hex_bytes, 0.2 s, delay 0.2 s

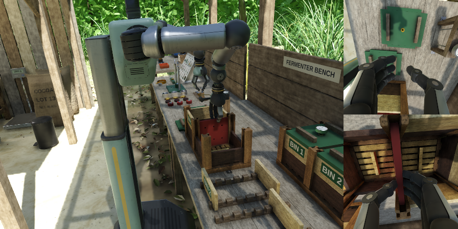R 194 514 1165, -1 100 7, -16 -7 98, 7, tips 0 -15 144, 23 11 146, 0 11 147, -23 11 146. L 158 472 1610, 0 100 1, 99 0 16, 24, tips 0 22 145, 23 -20 147, 0 -20 147, -23 -20 147. Base. Camera 690, -3 38 93, 100 8 0

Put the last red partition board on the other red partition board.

8008077E6800800800E858007F180380080C80380080C80380080D802800800800800800800D03800800800800800800800800800800800800800800800
